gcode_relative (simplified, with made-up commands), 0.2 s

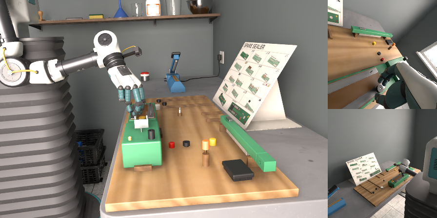R 407 -349 95, -1 1 -100, 49 -87 -1, 25, tips 15 27 124, 24 67 125, 7 66 125, -10 40 59, -22 41 53. Base. Camera 377 -1151 315, 15 95 -27, 99 -17 -5

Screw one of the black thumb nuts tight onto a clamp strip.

G91 G1 X-0.1 Y-0.9 Z0.2 A-0.1 B-0.2 C25.2 S24.3
M100 (thumb) 0.0 1.4 -0.2
M100 (index) -0.2 -1.4 -0.2
M100 (middle) -0.1 -1.7 0.4
M100 (ring) 0.0 0.4 1.7
M100 (little) 0.6 -1.5 2.5
